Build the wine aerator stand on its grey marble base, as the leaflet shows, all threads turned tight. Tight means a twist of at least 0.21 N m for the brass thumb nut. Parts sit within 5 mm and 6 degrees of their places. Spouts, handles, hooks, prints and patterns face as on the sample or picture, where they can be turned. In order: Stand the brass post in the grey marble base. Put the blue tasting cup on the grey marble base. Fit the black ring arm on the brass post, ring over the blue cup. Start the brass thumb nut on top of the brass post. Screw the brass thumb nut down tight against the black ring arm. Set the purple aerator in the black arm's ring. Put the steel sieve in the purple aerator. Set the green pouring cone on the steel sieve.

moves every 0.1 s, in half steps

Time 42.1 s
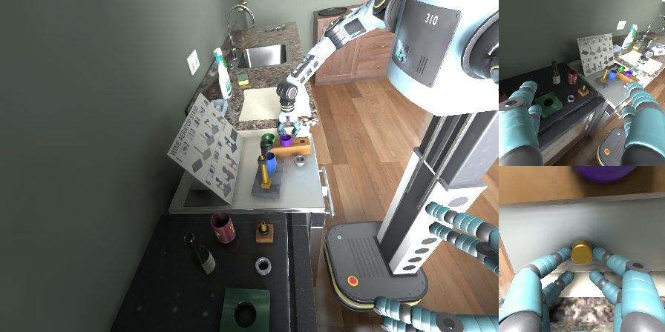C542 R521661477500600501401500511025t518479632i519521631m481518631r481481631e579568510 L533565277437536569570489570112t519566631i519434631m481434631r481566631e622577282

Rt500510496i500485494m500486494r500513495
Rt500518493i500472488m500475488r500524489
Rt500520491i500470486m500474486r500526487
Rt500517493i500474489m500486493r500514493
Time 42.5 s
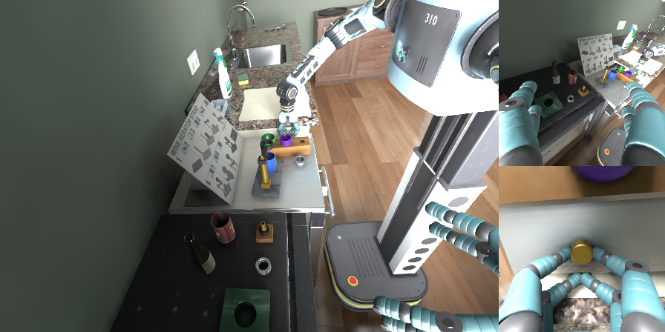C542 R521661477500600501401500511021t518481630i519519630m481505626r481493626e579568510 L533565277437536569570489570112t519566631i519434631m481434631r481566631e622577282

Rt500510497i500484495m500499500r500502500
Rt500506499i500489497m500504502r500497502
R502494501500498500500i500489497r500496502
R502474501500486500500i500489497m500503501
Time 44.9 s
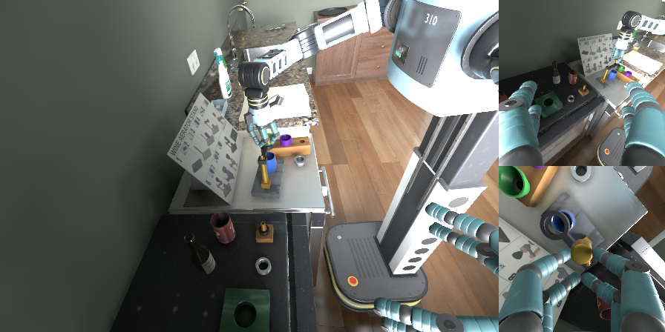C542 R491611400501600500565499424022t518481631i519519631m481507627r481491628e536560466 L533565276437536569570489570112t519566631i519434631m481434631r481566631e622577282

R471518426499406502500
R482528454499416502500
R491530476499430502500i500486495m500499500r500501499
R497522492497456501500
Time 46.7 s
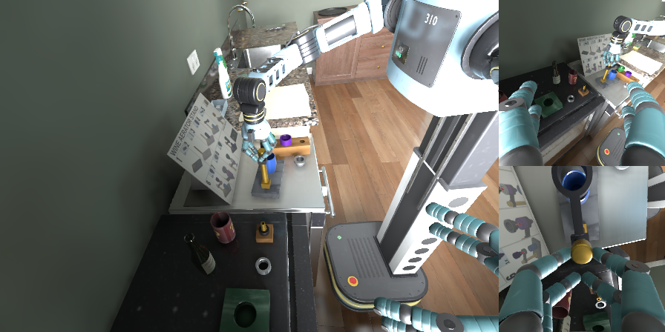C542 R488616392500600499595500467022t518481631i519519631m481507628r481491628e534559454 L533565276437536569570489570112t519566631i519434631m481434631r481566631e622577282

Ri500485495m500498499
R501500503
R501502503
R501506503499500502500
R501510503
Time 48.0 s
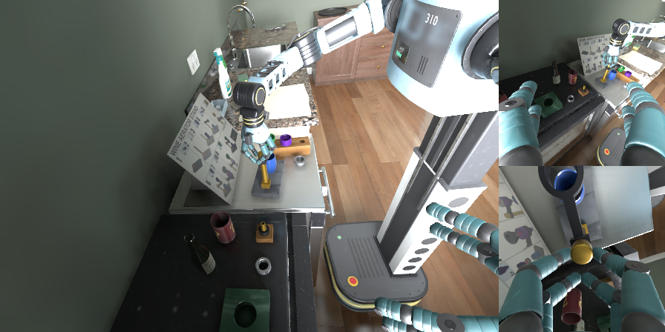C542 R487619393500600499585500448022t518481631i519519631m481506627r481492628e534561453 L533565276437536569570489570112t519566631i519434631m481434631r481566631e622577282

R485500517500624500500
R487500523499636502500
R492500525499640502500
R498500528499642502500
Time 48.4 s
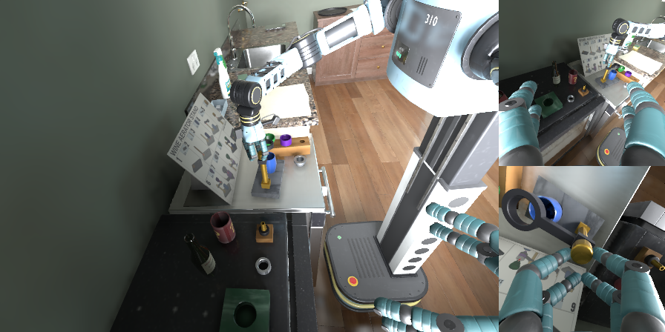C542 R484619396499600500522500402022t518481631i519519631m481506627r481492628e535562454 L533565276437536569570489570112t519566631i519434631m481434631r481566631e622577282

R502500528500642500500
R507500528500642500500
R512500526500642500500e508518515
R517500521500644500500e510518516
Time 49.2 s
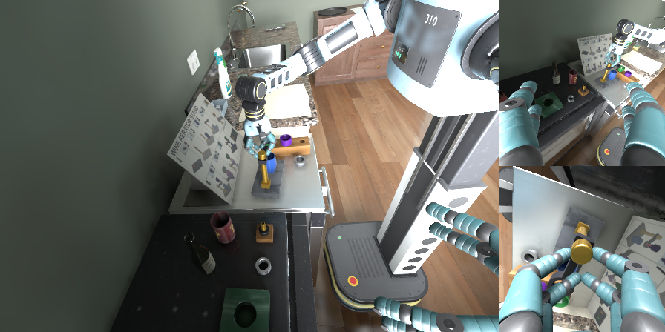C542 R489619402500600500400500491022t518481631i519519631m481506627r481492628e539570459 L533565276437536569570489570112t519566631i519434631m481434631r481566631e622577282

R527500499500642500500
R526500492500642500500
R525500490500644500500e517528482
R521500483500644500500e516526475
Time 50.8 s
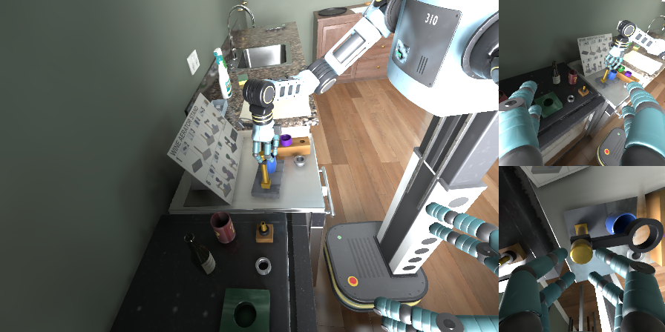C542 R494620395501600500540500592035t518474631i519525631m481518629r481481630e547582447 L533565276437536569570489570112t519566631i519434631m481434631r481566631e622577282

Rr500493502
Rt500501500m500504501
hold
hold
R503496508499470502500
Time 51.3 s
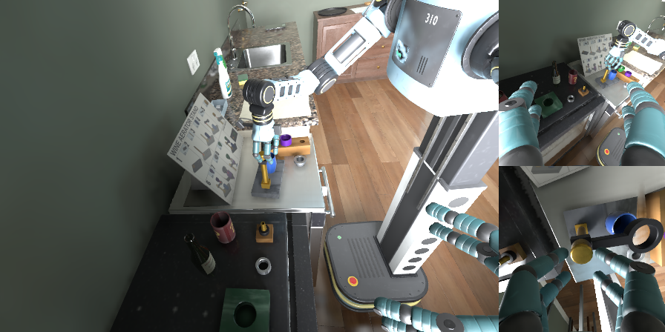C542 R494620395501600500540500592033t518475631i519525631m481524631r481476631e547582447 L533565276437536569570489570112t519566631i519434631m481434631r481566631e622577282

R502496514499436502500
R501496521499398502500
R500496524499374502500m500501500
R496496527499360502500e480474542
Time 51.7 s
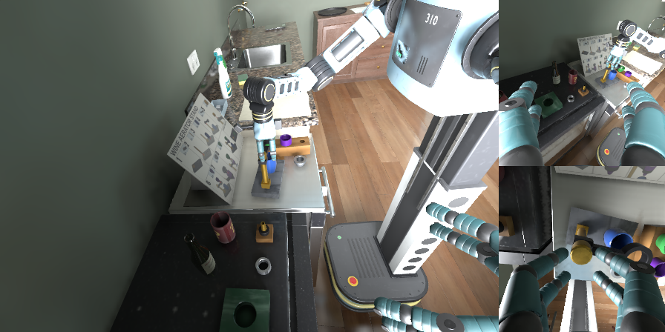C542 R494619397500600500491500600033t518475631i519525631m481524631r481476631e545581452 L533565276437536569570489570112t519566631i519434631m481434631r481566631e622577282

R492498525500354500500e478468538
R488498521500354500500e478464532
R484498519500354500500e478464523
R482498514500352500500e479464517
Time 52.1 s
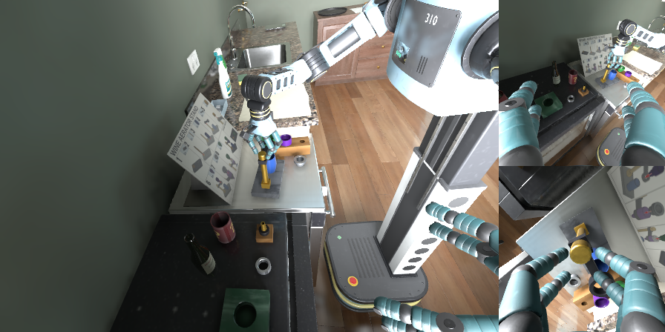C542 R492619401500600500418500557033t518475631i519525631m481524631r481476631e542575458 L533565276437536569570489570112t519566631i519434631m481434631r481566631e622577282

R480498510500352500500
R479498503500352500500
R478498499500354500500
R481498493500354500500
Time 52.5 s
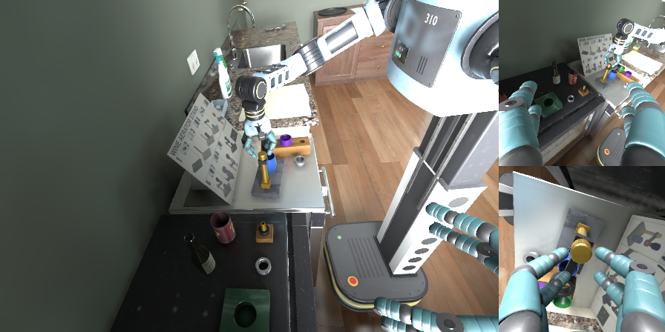C542 R488619401500600500401500484033t518475631i519525631m481524631r481476631e538569459 L533565276437536569570489570112t519566631i519434631m481434631r481566631e622577282

R483498490498352499500
R486498487498352499500
R490498484499352502500
R496498480499352502500
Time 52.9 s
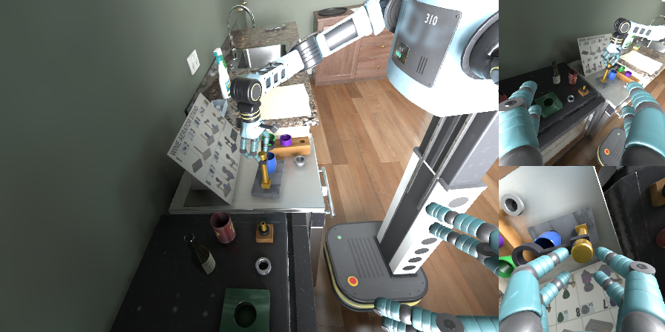C542 R485619399500600500459500409033t518475631i519525631m481525631r481476631e536565456 L533565276437536569570489570112t519566631i519434631m481434631r481566631e622577282

R500498478499352502500e488474483
R506500478500354500500
R509498480500354500500
R514498484500354500500
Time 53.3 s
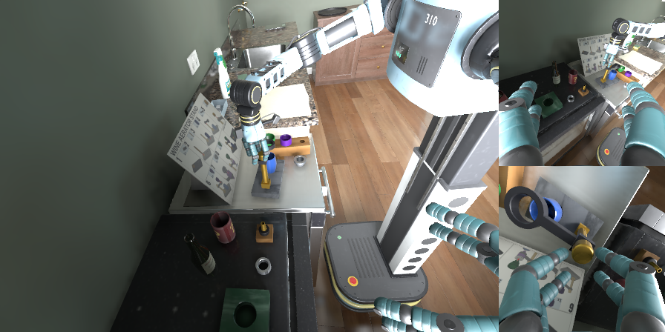C542 R485619395500600500534500406033t518475631i519525631m481525631r481476631e534561454 L533565276437536569570489570112t519566631i519434631m481434631r481566631e622577282

R518498486500352500500
R522498491499352502500
R525498494499352502500
R525498499500352500500e497486512
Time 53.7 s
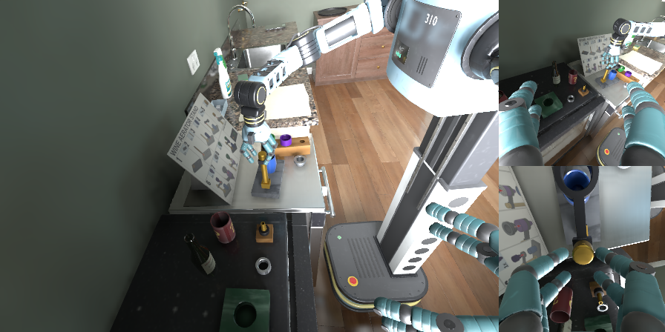C542 R488619392500600500597500477033t518475631i519525631m481525631r481476631e534560455 L533565276437536569570489570112t519566631i519434631m481434631r481566631e622577282

R525500503500356500500t500505500i500496500m500496500r500505500e496484514
R523500508500370500500
R518500509500392500500t500505500i500496500m500496500r500505500
R514498509500430500500t500505500i500496500m500496500r500504500
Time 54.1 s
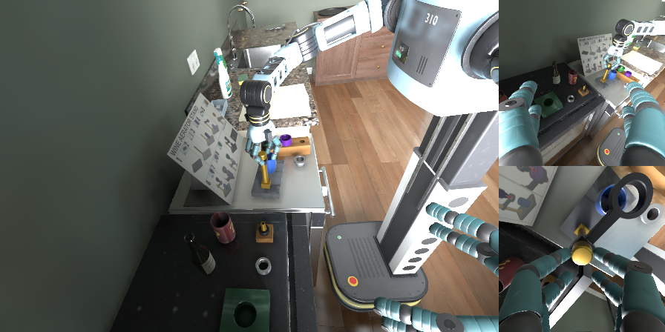C542 R492619393500600500585500553026t518479631i519522631m481521631r481480631e534558458 L533565276437536569570489570112t519566631i519434631m481434631r481566631e622577282

R507498503500470500500t500501500i500496500m500496500r500503500
R500500500500520500500t500502500i500499500m500499500r500501500
R493500497500562500500t500507497i500490497m500492497r500509497
R486500496500602500500t500513495i500482493m500485494r500516493
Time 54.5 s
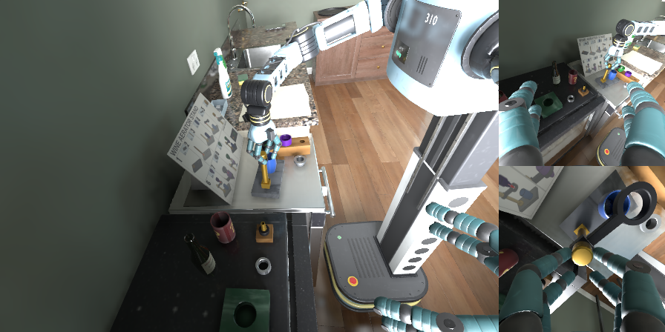C542 R492619393500600500585500553024t518481631i519521631m481518630r481484631e534558457 L533565276437536569570489570112t519566631i519434631m481434631r481566631e622577282

R482500496498626499500t500515494i500478491m500481492r500520491
R479500501500640500500t500513495m500487495r500514494
R480500504500646500500t500513495i500479492r500507497e501506483
R482500509500648500500t500512496i500480493m500495498r500505498e501504489
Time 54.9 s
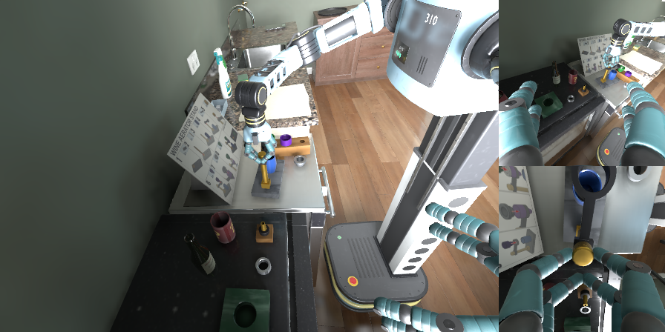C542 R488619393500600500597500477022t518482630i519520631m481507627r481495626e534560454 L533565276437536569570489570112t519566631i519434631m481434631r481566631e622577282

R482498514500648500500t500511496i500481493r500504498
R485498517500648500500t500511497i500482494m500496499r500504499
R488500521500648500500t500510497i500483494m500497499r500503499
R493500523500648500500
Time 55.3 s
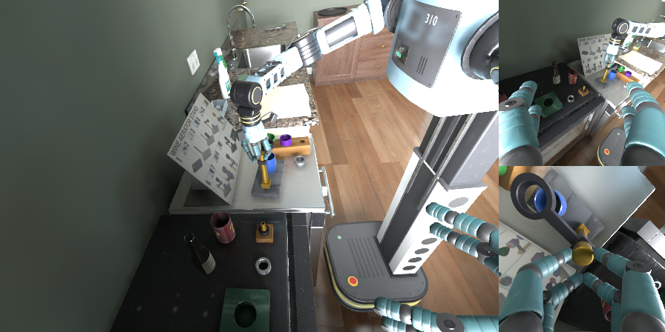C542 R485619395500600500544499410022t518482631i519520631m481508627r481495627e535562454 L533565276437536569570489570112t519566631i519434631m481434631r481566631e622577282

R499500526500646500500t500510497i500484495m500498499r500502499
R503500526500646500500t500509497i500485495m500499499r500501499
R508500526500648500500t501508498i500486496e509518518
R513500524500648500500m500499500r500501500e509518518
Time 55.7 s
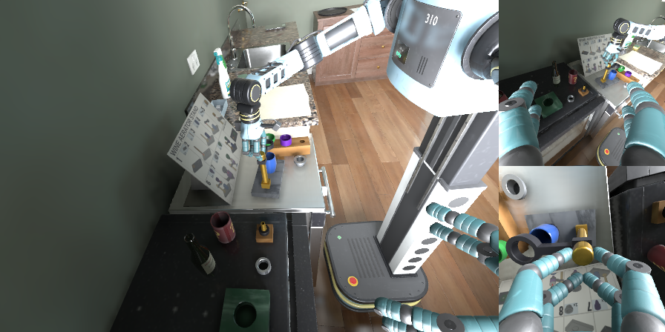C542 R485619399500600499459500409022t518482631i519521631m481508627r481494627e536565456 L533565276437536569570489570112t519566631i519434631m481434631r481566631e622577282

R517500519500648500500i500487496m500500501r500500501
R521500517500648500500
R524500511500648500500t500507498i500488496r500499500
R526500506500648500500i500489496m500501500r500499500
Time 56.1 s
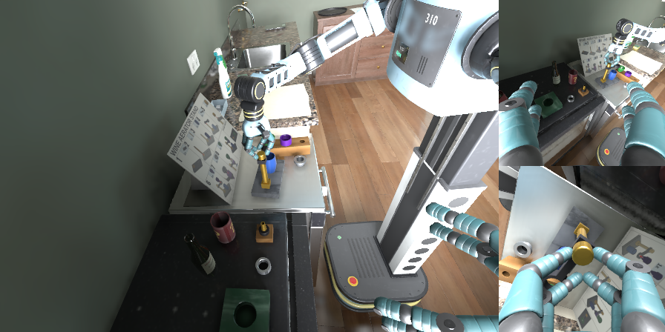C542 R488619401500600499404500473022t519482631i519521631m481509628r481494628e539570459 L533565276437536569570489570112t519566631i519434631m481434631r481566631e622577282

R526500501500648500500t500506498i500490497m500502500r500498500
R526500497501648498500t500505499m500503501r500497501
R524500491500646500500i500491498e515528483
R520500485500646500500t500506498i500489497m500501500r500499500e516526476
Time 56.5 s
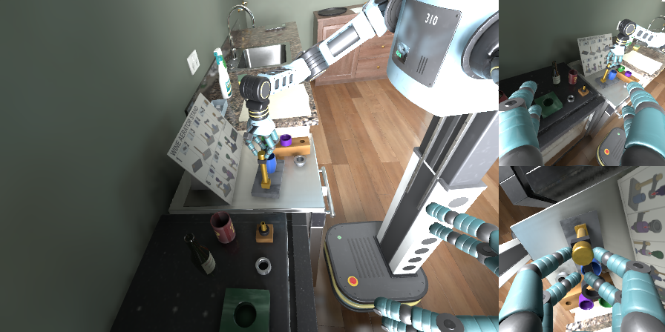C542 R492619401500600500418500557023t519482631i519521631m481511629r481491628e542576458 L533565276437536569570489570112t519566631i519434631m481434631r481566631e622577282

R517500484500648500500r500501500e515526469
R511500481500648500500r500501500e516526461
R508500479500644500500m500499499e515524459
R503498479500630500500t500507498i501487496m500498499r500502499e513518458
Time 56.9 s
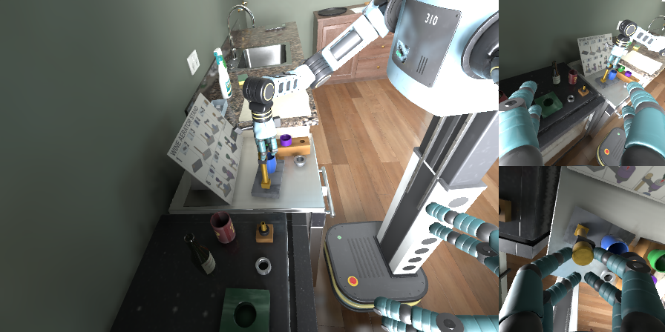C542 R493619398500600500481500598023t519482631i519521631m481511628r481492628e545580452 L533565276437536569570489570112t519566631i519434631m481434631r481566631e622577282

R501498483500610500500t500505498i500490497r500501499e511512463
R500498491500572500500t500502500i500497499m500500501r500501500
Rt500499500i500501500m500502501r500498501
Rt500497500i500503500m500505501r500495501
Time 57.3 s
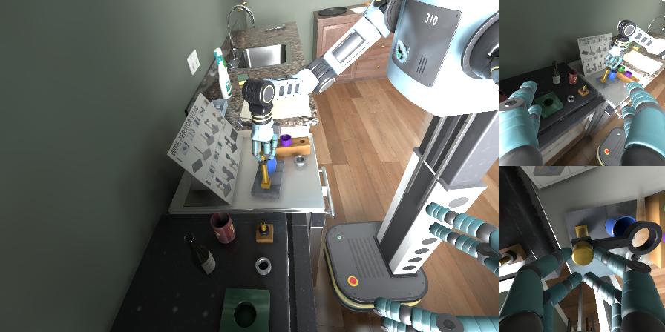C542 R493619395500600500540500591024t519481631i519522631m481510628r481492628e546582448 L533565276437536569570489570112t519566631i519434631m481434631r481566631e622577282

Rt500495500i500505500m500507501r500493501
Rt500494500i500506500m500510502r500488502
Rt500496500i500502500m500509502r500488502
Rt500499500i500499500m500508502r500490502
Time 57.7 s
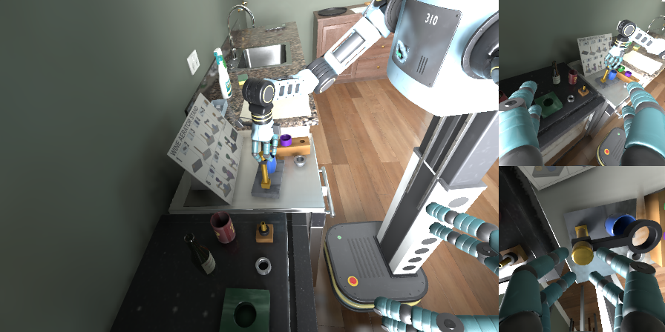C542 R493619395500600500541500591034t519476631i519526631m481517630r481484630e546582448 L533565276437536569570489570112t519566631i519434631m481434631r481566631e622577282

Rm500505501
hold
Rm500502500r500498500
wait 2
R506500507500468500500
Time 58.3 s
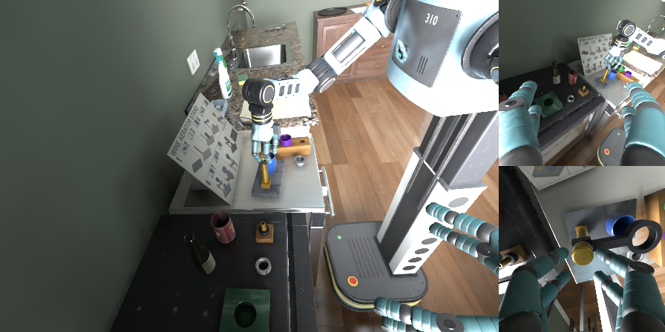C542 R493619395500600500541500591033t519476631i519525631m481524631r481476631e546582448 L533565276437536569570489570112t519566631i519434631m481434631r481566631e622577282

R507500512500434500500
R508500519500396500500
R506498525500372500500
R501500527500360500500
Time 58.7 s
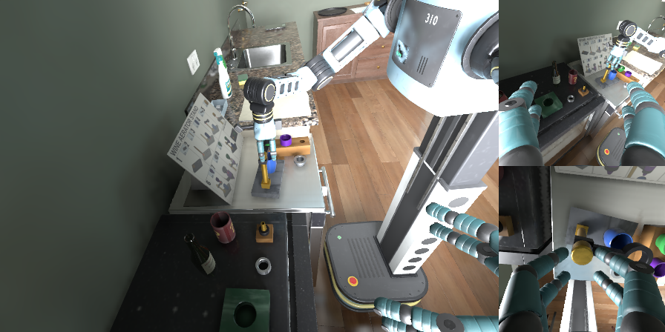C542 R494619397500600500490500600033t519476631i519525631m481524631r481476631e545581452 L533565276437536569570489570112t519566631i519434631m481434631r481566631e622577282

R494498526500354500500e479468539
R488500521498354499500e477464534
R484498519500354500500
R482498514498354499500
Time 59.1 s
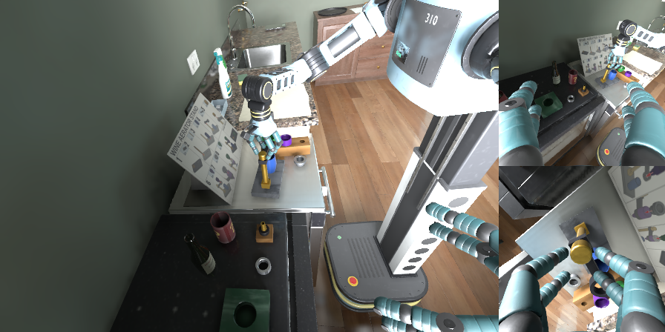C542 R492619401500600500418500557033t519476631i519525631m481524631r481476631e542575459 L533565276437536569570489570112t519566631i519434631m481434631r481566631e622577282

R480498510500352500500
R479498503500352500500
R478498499500352500500
R481498493500352500500
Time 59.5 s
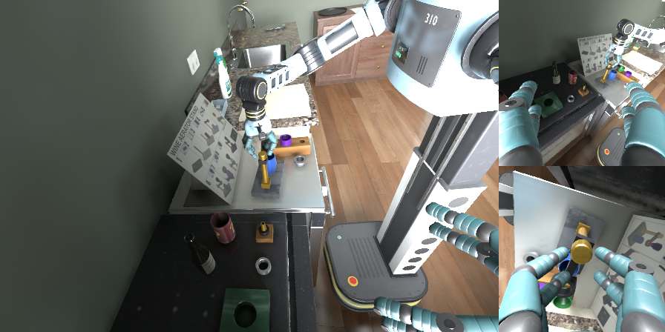C542 R488619402500600500404500473033t519476631i519525631m481524631r481476631e539570459 L533565276437536569570489570112t519566631i519434631m481434631r481566631e622577282

R483498490500354500500
R486498487500354500500
R489498481498352499500e485470480
R494498480498352499500e488472483
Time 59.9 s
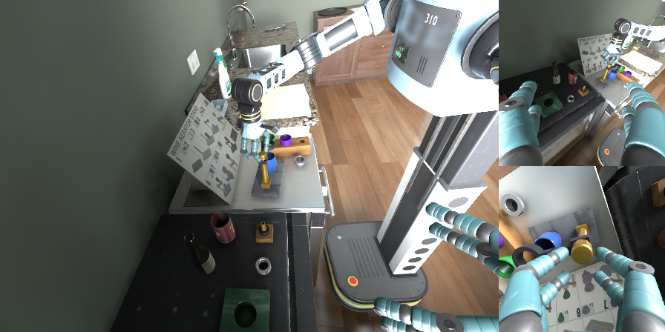C542 R486619399500600500450500414033t519476631i519525631m481524631r481476631e536565456 L533565276437536569570489570112t519566631i519434631m481434631r481566631e622577282

R499498479499352502500e488476483
R506498478499352502500e492482485
R511498481500352500500e494484488
R515498483500354500500e496486494
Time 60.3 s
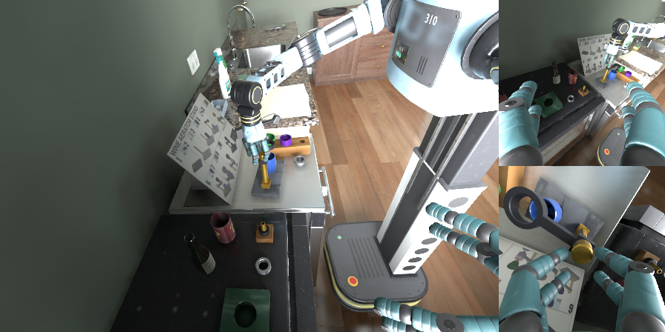C542 R485619395500600500545500411033t519476631i519525631m481524631r481476631e534561454 L533565276437536569570489570112t519566631i519434631m481434631r481566631e622577282

R518500486500354500500e495488496
R522500491500352500500e496488503
R525498494500352500500
R527498499500352500500
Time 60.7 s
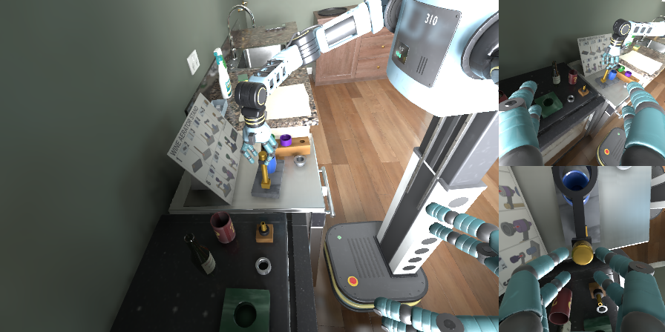C542 R489619393500600500597500478033t519476631i519525631m481524631r481476631e534559455 L533565276437536569570489570112t519566631i519434631m481434631r481566631e622577282

R525498503498356499500t500505500i500495500m500495500r500504500
R523498508498370499500
R517498510500392500500t500505500i500494500r500504500
R512500508500430500500t500501500i500495500m500495500r500504500
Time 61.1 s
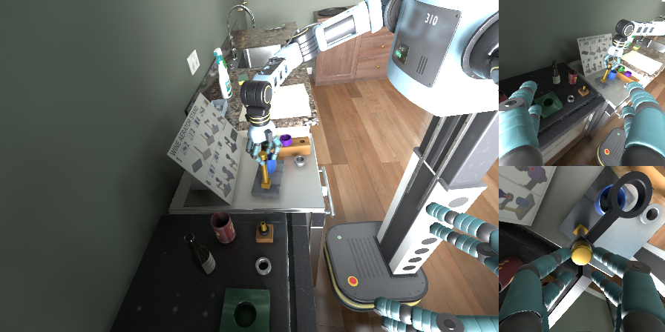C542 R492619393500600500585500553025t519479631i519521631m481520631r481479631e534558458 L533565276437536569570489570112t519566631i519434631m481434631r481566631e622577282

R507500503500470500500i500499499r500504500
R500500500500520500500t500507498i500491497m500493498r500507498
R493500497500562500500t500513495i500483493m500486494r500514494
R487500494500602500500t500517493i500477490m500480491r500519491e499502479
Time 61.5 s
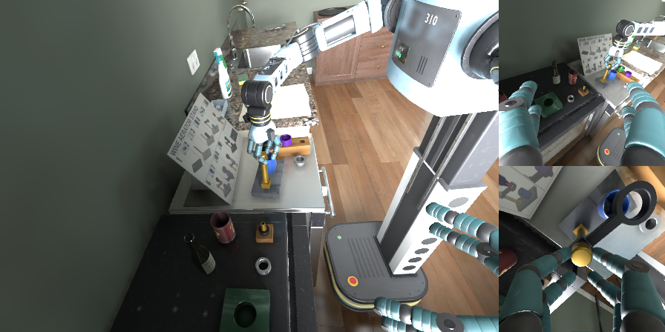C542 R492619393500600500582500558023t519480631i519520631m481515630r481484630e534559458 L533565276437536569570489570112t519566631i519434631m481434631r481566631e622577282

R482500496500626500500t500515494m500485493r500515493
R480500500500640500500i500477491m500491496r500509497
R479498503500646500500t500513495i500478491m500494497r500507497
R481498508500648500500t500513496m500494498r500506498
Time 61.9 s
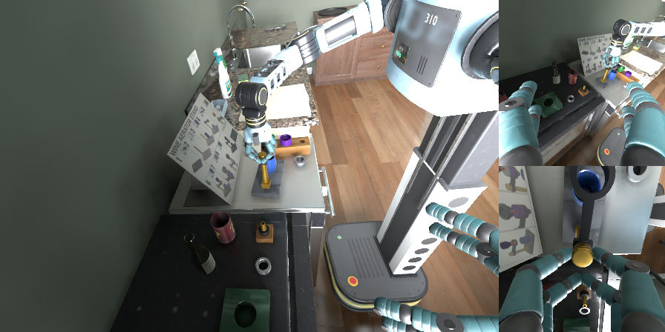C542 R488620393501600500597499477021t519482630i519519631m481506626r481494626e534560454 L533565276437536569570489570112t519566631i519434631m481434631r481566631e622577282

R482498514500648500500i500479492m500495498r500505498
R484498519502648501500t500512496i500480492e504508500
R490500522502648501500i500481493m500496498r500504499e503508504
R493500523502648501500t500511497i500482494m500497499r500503499e506510510
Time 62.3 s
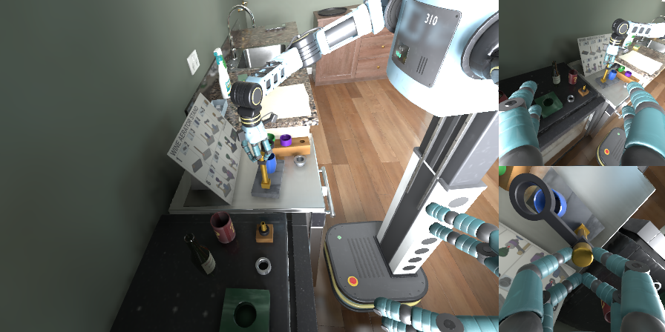C542 R485620395501600500544500410021t519482631i519519631m481506627r481493627e535562454 L533565276437536569570489570112t519566631i519434631m481434631r481566631e622577282

R499500526500646500500t500510497i500483494m500498499r500502499e506514512
R503498526500646500500t500509497i500484494m500499499r500501499
R508500526500648500500i500485495m500500499r500500499
R514500522502648501500t500508497i500486495m500501500r500499500
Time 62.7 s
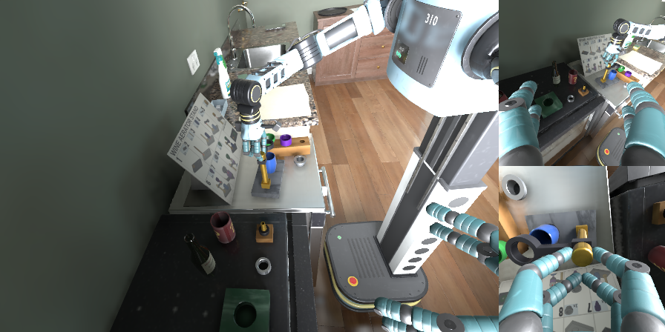C542 R485620399500600499459500409021t519482631i519520631m481507627r481493627e536565457 L533565276437536569570489570112t519566631i519434631m481434631r481566631e622577282

R517500521502648501500t500508498i500486496r500499501
R521500517500648500500i500485495
R524500511500648500500t500509497i500484495m500498500r500502500e515526510
R526500506500648500500
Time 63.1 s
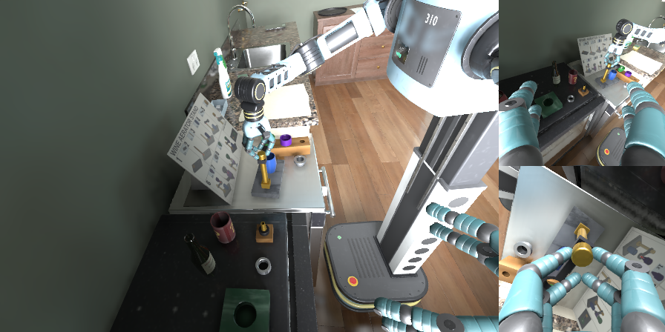C542 R488620401500600500404500473021t519482631i519519631m481507627r481492628e539570459 L533565276437536569570489570112t519566631i519434631m481434631r481566631e622577282

R526500501500648500500i500485495m500499500r500501499
R524500496500648500500t500508497i500486495m500501500r500499500
R524500491500646500500t500507498i500487496
R519500487500646500500m500502501r500499501
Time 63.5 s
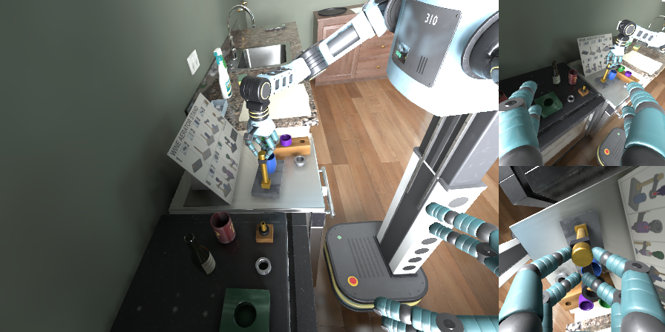C542 R492620401500600500418500557021t519482631i519520631m481507627r481492627e542575458 L533565276437536569570489570112t519566631i519434631m481434631r481566631e622577282

R517500484500648500500m500501500e515526469
R512500479500648500500m500499500e513522464
R508500477500644500500m500499500r500501500
R503498479500630500500
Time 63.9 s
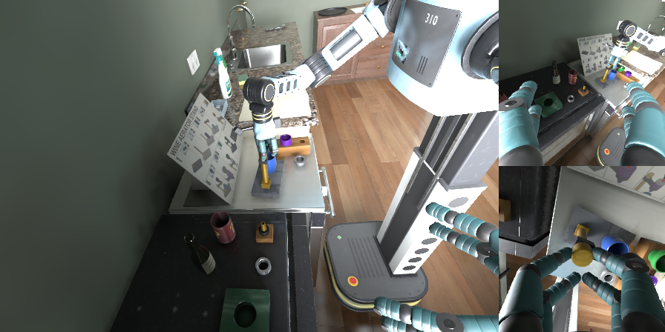C542 R494620397500600500491500600022t519482631i519520631m481507627r481491628e545580453 L533565276437536569570489570112t519566631i519434631m481434631r481566631e622577282

R501498485500610500500t500506498i500490497r500500499
R500498491500570500500t500502499i500497499r500499500
R502498496500536500500t500499500i500501500m500502500r500498500
Rt500497500i500503500m500504500r500496501
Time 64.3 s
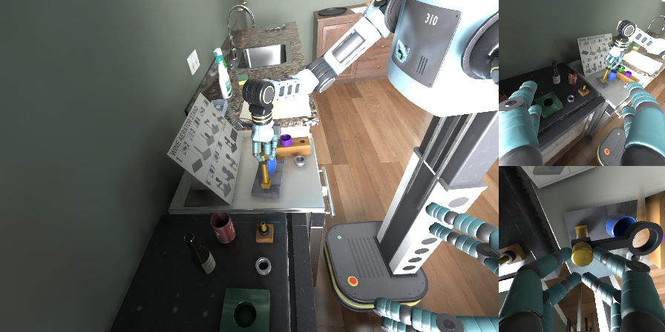C542 R493620395500600500540500592024t519481631i519521631m481507628r481491628e546582448 L533565276437536569570489570112t519566631i519434631m481434631r481566631e622577282

Rt500495500i500505500m500506500r500494501
Rt500494500i500506500m500512502r500489502
Rt500497500i500503500m500512503r500489502
Ri500500499m500510503r500491502
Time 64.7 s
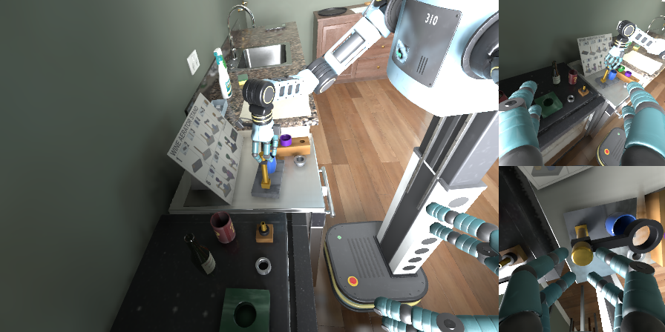C542 R494620395500600500541500591035t519475631i519526631m481517629r481482629e546582448 L533565276437536569570489570112t519566631i519434631m481434631r481566631e622577282

Ri500499500m500507502
Ri500499500r500496501
hold
hold
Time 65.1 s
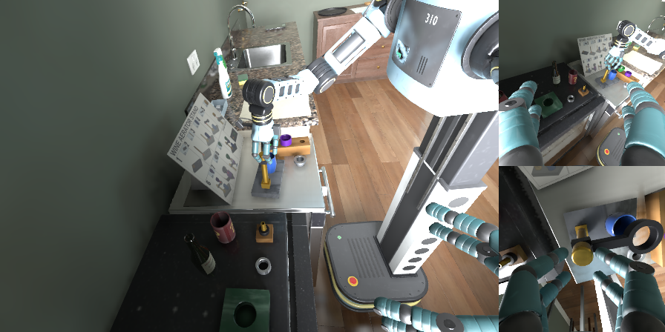C542 R493620395500600500541500591033t519475631i519525631m481523631r481476631e546582448 L533565276437536569570489570112t519566631i519434631m481434631r481566631e622577282

R506498507500466500500m500501500
R507498512500432500500
R508498519500396500500e487484538
R506498525500372500500
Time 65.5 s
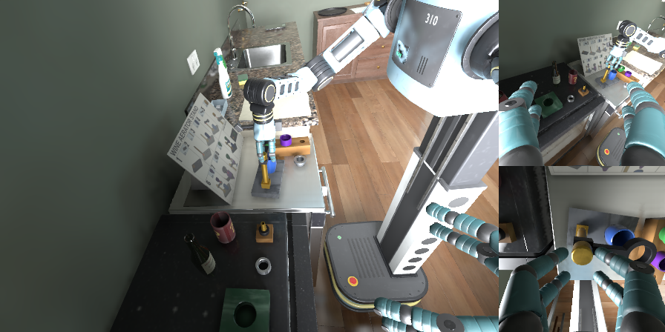C542 R494620397500600500500500600033t519475631i519525631m481524631r481476631e545581451 L533565276437536569570489570112t519566631i519434631m481434631r481566631e622577282

R501500527500360500500
R492500525498354499500
R488500521498354499500
R485498517498354499500
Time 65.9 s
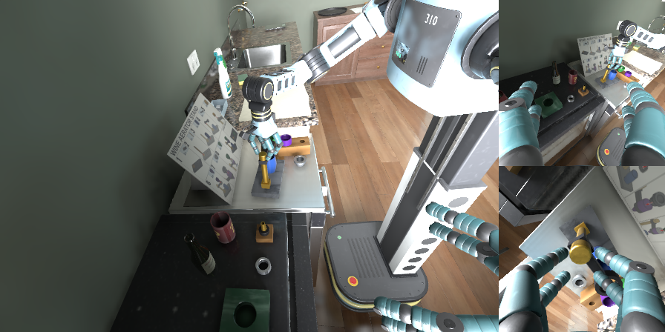C542 R493620400500600500424500565033t519475631i519525631m481524631r481476631e543577457 L533565276437536569570489570112t519566631i519434631m481434631r481566631e622577282

R482498514500354500500
R480498510500352500500e478462509
R478498505500352500500e479460503
R478498499500352500500e479462497
